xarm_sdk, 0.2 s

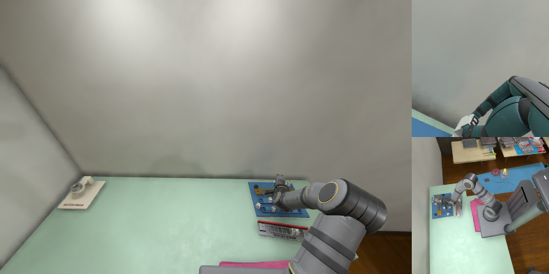R 554 -211 899, 49 -20 -85, 78 -35 53, 5, tips 13 25 105, 13 47 106, 5 37 53. Base. Camera 27 161 1576, 81 3 -58, 3 -100 0
arm.set_servo_cartesian([553.9, -211.2, 899.1, 148.2, -0.6, 66.2])
arm.set_gripper_position(51)
arm.move_thumb(13.3, 24.8, 104.6)
arm.move_index(13.3, 47.2, 106.0)
arm.move_middle(5.4, 37.1, 53.4)
base.move(0.0, 0.0, 0.0)

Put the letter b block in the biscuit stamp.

arm.set_servo_cartesian([539.3, -212.0, 902.2, 145.7, -6.1, 57.4])
arm.set_gripper_position(0)
arm.move_thumb(14.7, 35.9, 101.5)
arm.move_index(15.3, 35.3, 101.8)
arm.move_middle(5.4, 37.1, 53.2)
base.move(0.2, -0.1, 0.0)
